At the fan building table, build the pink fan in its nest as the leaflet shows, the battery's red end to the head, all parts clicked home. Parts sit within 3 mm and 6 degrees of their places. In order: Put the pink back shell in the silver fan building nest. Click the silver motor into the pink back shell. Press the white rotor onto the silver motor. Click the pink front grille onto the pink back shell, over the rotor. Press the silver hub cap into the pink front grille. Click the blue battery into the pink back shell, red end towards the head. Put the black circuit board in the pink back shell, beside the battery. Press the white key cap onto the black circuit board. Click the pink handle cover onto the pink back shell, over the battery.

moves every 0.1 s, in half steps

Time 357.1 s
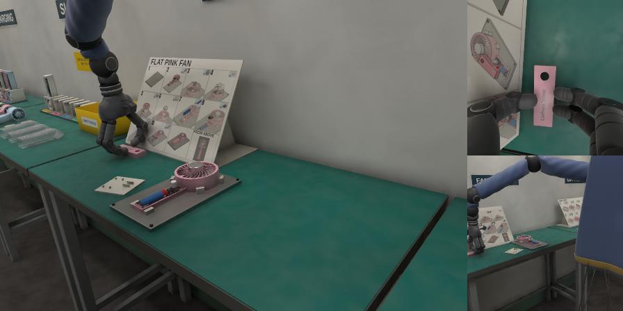C522 R414590506507599508437510423024t500476658i515523660m485523660e453458411

Rt500503500i500501500m500501500
Rt500503500
Rt500503500
hold
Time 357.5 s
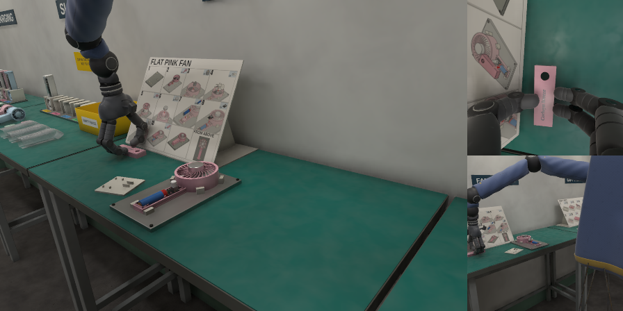C522 R414590506507599508437510423022t500480658i515524660m485524660e453458411

Rt500503501
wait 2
R499498499t500494500i500498499m500497500
R499494499t500488500i500502499m500502500
Rt500483501i500506500m500505500
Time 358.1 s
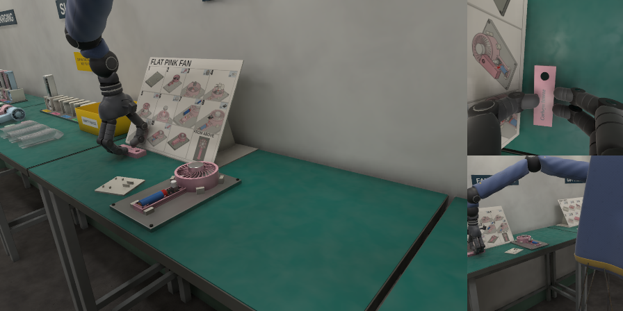C522 R414590506507599508437510423024t500477658i515523660m485523660e453458411

Rt500490500m500506500
Rt500497500
R497498500500498500500
R497502500
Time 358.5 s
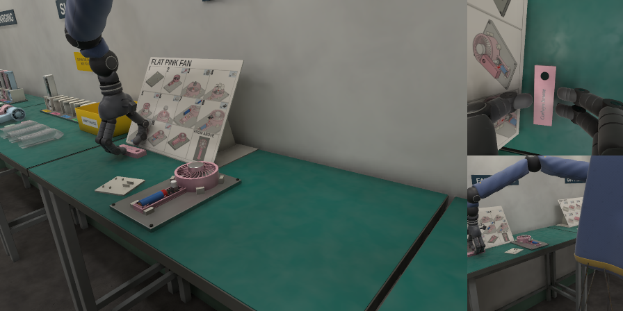C522 R414590506507599508437510423039t500468659i515529660m485529660e453457411

R499506499499496499500t500501500
R500508500
R500506500
R497504497499500501500
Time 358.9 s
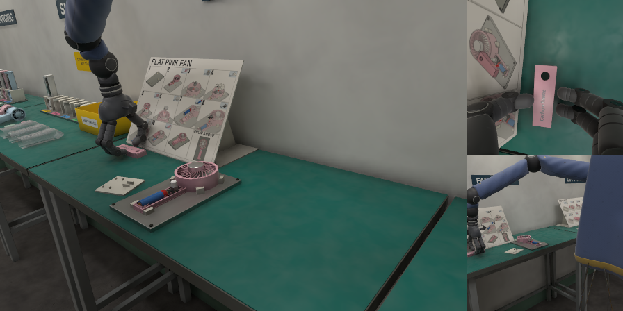C522 R414591506508599507438511422037t500470658i515529660m485529660e452458412

R494502492496500504500
R493500490493500507500
R491498489492500509500t500499501
R491498489492500509500
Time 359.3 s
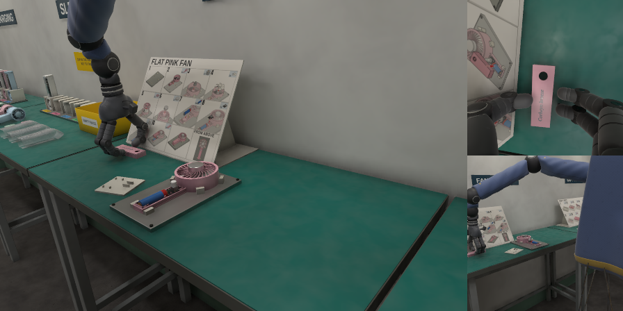C522 R413591505504600504438505422039t500468658i515529660m485529660e453459412

R491498489492500509500t500501501
hold
hold
Rt500502501
hold
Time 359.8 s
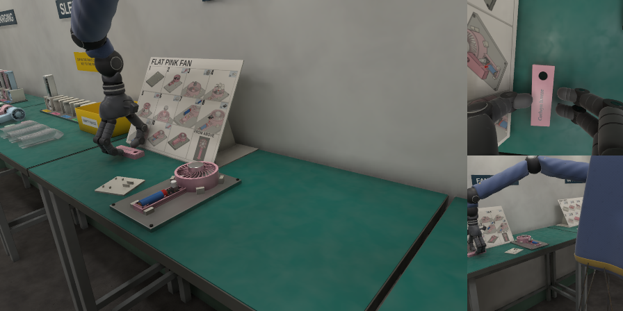C522 R412591504500600501438501422039t500468659i515529660m485529660e454460412

hold
R500500503t500502500
R503500506
hold
R500498500
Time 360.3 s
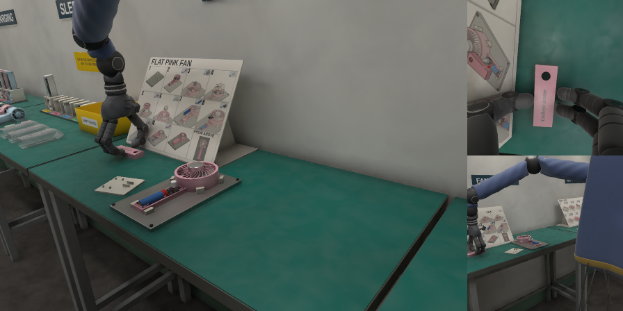C522 R413591505500600500438500421037t500470659i515529660m485529660e453460412

Rt500499500
Rt500504500i500495500m500495500
hold
Rt500505500i500495500m500495500
Rt500499500i500499500m500495500
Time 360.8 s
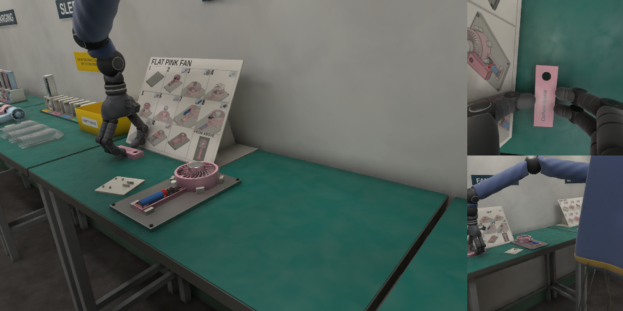C522 R413591505500600500438500421030t500473659i515526661m485525660e453460412

Rt500500499i500499499m500499499
Rt500502498i500498499m500498499
hold
Rt500503498i500497499m500498499
Rt500503499
hold
Rm500497499
R500492494
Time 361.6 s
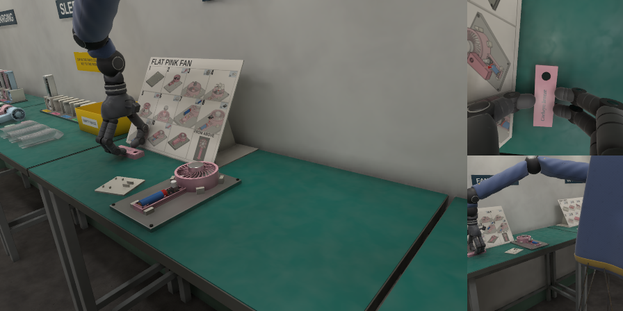C522 R413591505500600500438500421029t500473658i515525660m485524660e453460412

R503484486500496500500i500497499
R512476465500490500500
R524474439500480500500
R535474416500470500500t500504498i500497499m500497499
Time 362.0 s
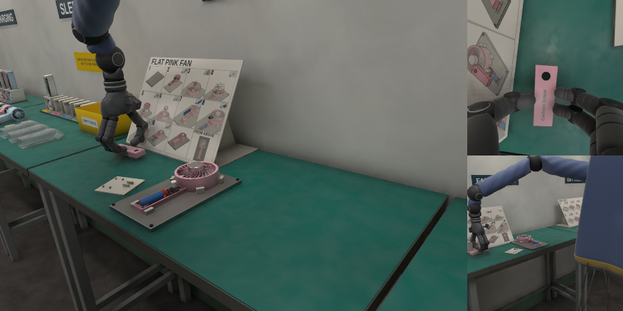C522 R415587498500600501444500417029t500473658i515524660m485524660e460455407

R539478404499460501500e563448450
R542482398497452500500t500505498i500496499m500496499
R540484399497448500500
R542484398499444501500
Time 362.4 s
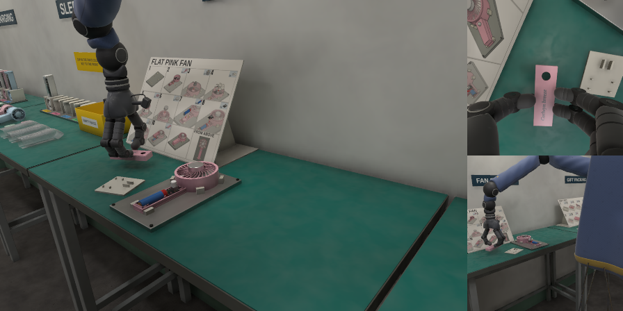C522 R424584477500600500474500403028t500473658i515524660m485524660e473443395

R543482396499440501500
R540482396499438501500
R539484398497438500500e562476437
R539484398497440500500e563484436
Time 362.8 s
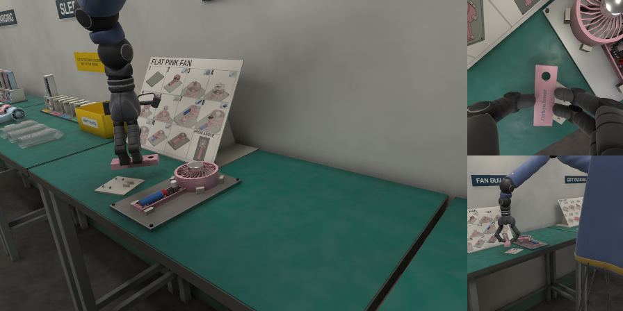C522 R433581455500600501519501402028t500473658i515524660m485524660e486433381

R540484399497442500500e562482432
R540482399497444500500e569496427
R540482399497448500500e569500424
R540486399497454500500e563500425
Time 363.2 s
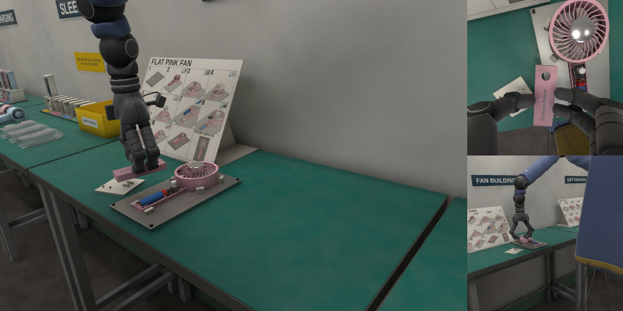C522 R442578434500600500557500418028t500473658i515524660m485524660e500431365

R536490406497462500500e567516426
R529498422497472500500e557524439
R519506449497484500500
R510508473499492499500
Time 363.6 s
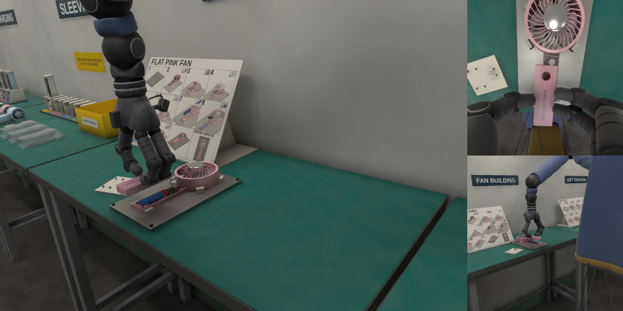C522 R448577417499600499573500432028t500473658i515524660m485524660e511433352

R501506487
R499502493
hold
hold
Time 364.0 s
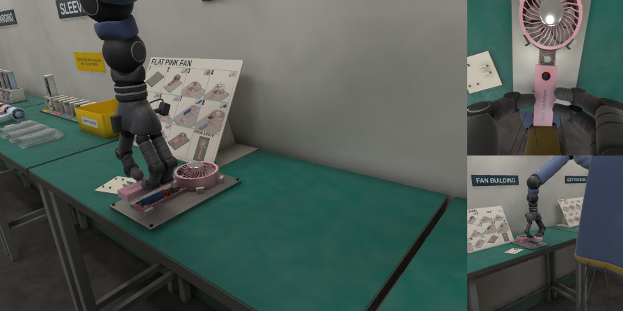C522 R449578416500600499574499433028t500473658i515524660m485524660e512434351

hold
hold
R509500511499500499500
R519504521
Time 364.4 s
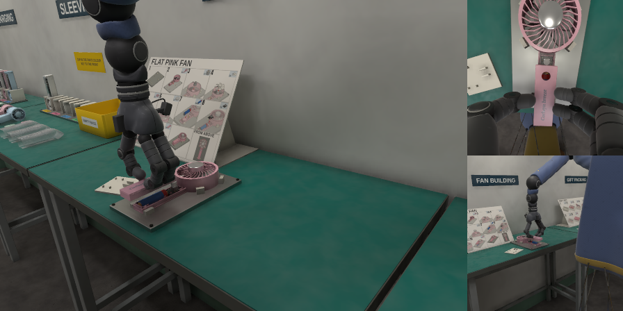C522 R450578416500600499574499433028t500473658i515524660m485524660e512434351

R520514522500502497500
R514524517
R507528510
R501526504
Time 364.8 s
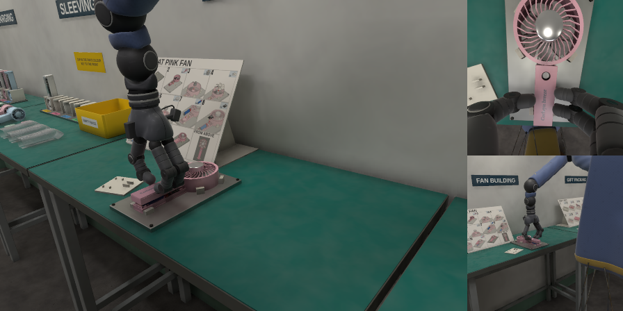C522 R454584420501600498573498432028t500473658i515524660m485524660e512437354

R497516500
hold
R499500499
hold
R499502499t500506498i500494498m500495498
R499506499t500510497i500492497m500492497
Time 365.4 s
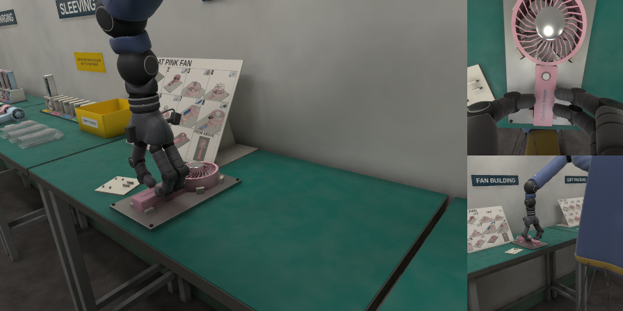C522 R454585420501600499573498432028t500473658i515524660m485524660e512439355

R499510499t500511496i500491496m500491496e511526503
R499514499e518538501
R499518499e518542501
R499520499t500511495e513536504
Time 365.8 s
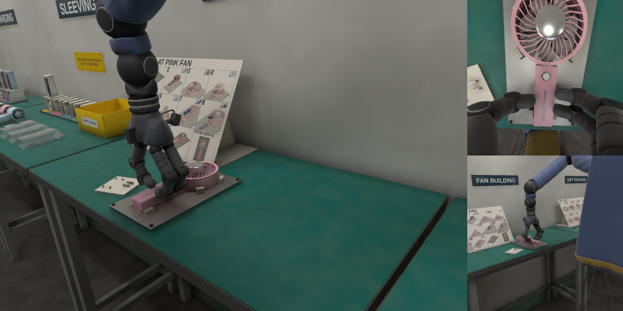C522 R454586420501600499573498432029t500473658i515524659m485524659e515443355

R499524499
hold
hold
R499510499
R499500499t500509498i500493499m500493499
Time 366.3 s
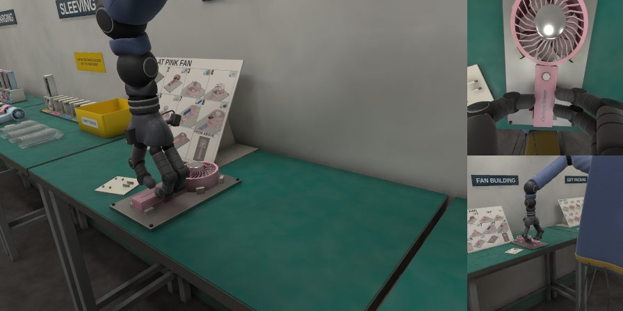C522 R454586420502600499573498432029t500473657i515524658m485524658e515444355

R499498499t500503499i500497499m500497499
Rt500499499i500501499m500501499
Rt500497499i500502499m500502499
Rt500496500i500503500m500503500
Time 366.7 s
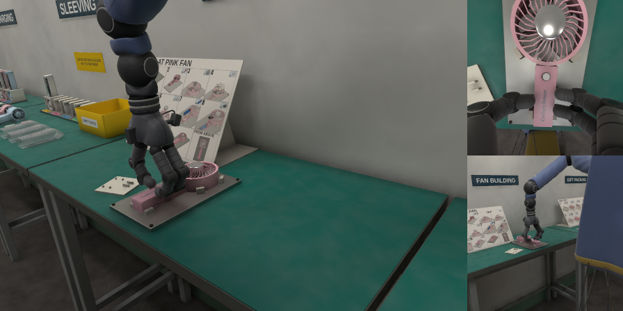C522 R454586420501600499573498432030t500472657i515524658m485524658e515444354

Rt500497500m500503500
Rt500498501i500503501m500503501
Ri500503501m500503501
Rt500499501i500503501
Rt500500501i500502501m500502501
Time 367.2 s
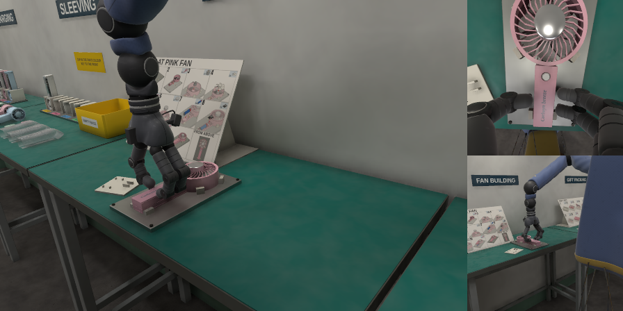C522 R454586420501600499573498432039t500468658i515529659m485529659e515444354

hold
Rm500501501
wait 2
R500482497t500494503i500508506m500508506
R504464493t500490510i500512515m500512515
R513442484t500485516i500511514
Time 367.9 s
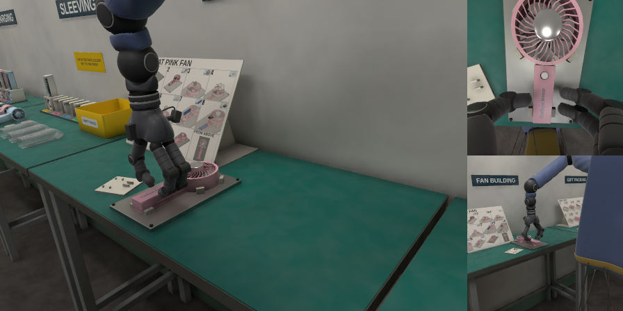C522 R455583420501600499573498432050t500464662i515536666m485537667e516442352

R520428480e507458450
R525416474t500494507i500505504m500504504e507450439
R527412473e507452433
R527418473e508460435
